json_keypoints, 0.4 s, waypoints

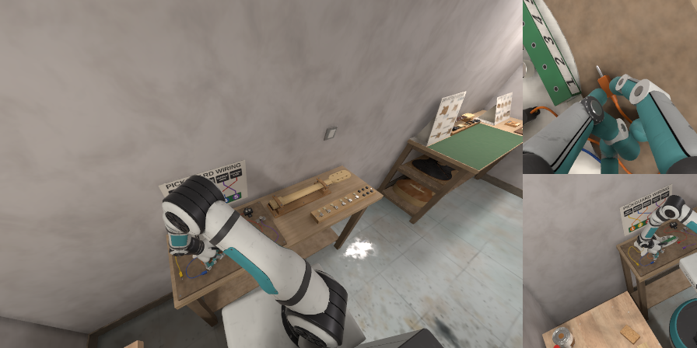R 452 192 876, 7 -52 -85, -11 84 -53, 38, tips 0 28 100, 11 -2 149, 16 21 108, -16 22 108, -11 -2 149. Base. Camera 20 158 1741, 69 -28 -67, -38 -93 0
{"arm": {"points": [444.2, 255.0, 978.0, 455.5, 167.7, 891.5, 449.1, 216.6, 860.8], "thumb": [0.0, 27.8, 100.2], "index": [10.9, -1.7, 148.8], "middle": [15.7, 21.5, 107.9], "ring": [-16.0, 21.5, 107.8], "little": [-11.2, -2.2, 149.4]}, "base": [0.0, 0.0, 0.000]}

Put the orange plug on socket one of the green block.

{"arm": {"points": [444.3, 254.8, 1001.8, 455.5, 167.4, 915.2, 449.2, 216.2, 884.6], "thumb": [0.0, 27.7, 100.3], "index": [-2.9, 0.1, 141.3], "middle": [15.7, 21.5, 108.1], "ring": [-16.0, 21.6, 107.9], "little": [1.7, -1.1, 142.7]}, "base": [-0.1, -0.1, -0.001]}
